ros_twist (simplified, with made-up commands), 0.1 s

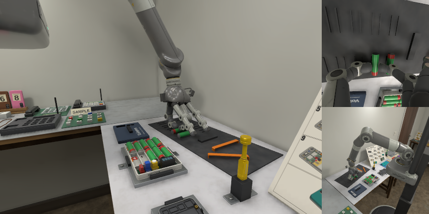R 557 123 19, 0 -17 -98, 2 -98 17, 15, tips 0 -21 158, 30 125 157, 0 18 160, -30 125 157. Camera 184 -407 270, 47 85 -24, 87 -49 -3

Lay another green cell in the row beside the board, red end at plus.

twist: {linear: {x: 0.002, y: -0.004, z: -0.003}, angular: {x: 0.00, y: 0.00, z: 0.00}}
gripper: {position: 0.008}
thumb: {thumb_x: 0.000, thumb_y: 0.000, thumb_z: 0.000}
index: {index_x: 0.000, index_y: 0.000, index_z: 0.000}
middle: {middle_x: 0.000, middle_y: -0.013, middle_z: 0.000}
ring: {ring_x: 0.000, ring_y: 0.000, ring_z: 0.000}
